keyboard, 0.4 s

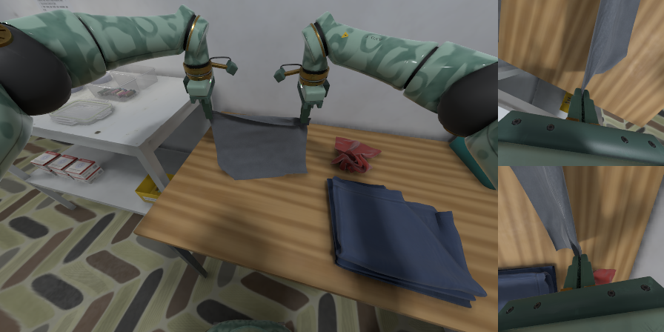R 175 285 474, 9 99 12, 1 -12 99, 3. L -127 276 483, 0 99 12, -4 12 -99, 2. Base. Head 0 47. Camera 1252, 0 73 68, 100 0 0

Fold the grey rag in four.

R> r1 w7 i1 L> d1 w7 i1 x2
